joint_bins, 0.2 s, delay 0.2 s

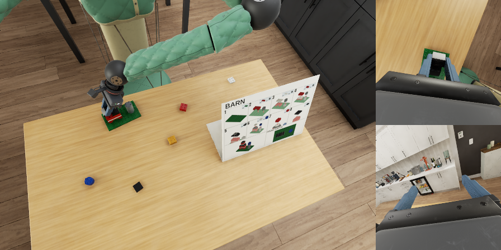R joints 56 56 -9 131 46 -76 -136, 689 -380 678, 99 15 -7, 14 -98 -14, 110. L joints 94 14 -113 116 -112 42 29, 555 -228 98, 6 -49 -87, -99 -13 0, 31. Torso joints 679. Camera 1038 -111 857, -35 21 -91, 39 92 6

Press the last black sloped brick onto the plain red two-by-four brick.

128 128 128 128 128 128 128 255 128 128 128 128 128 128 128 43 128
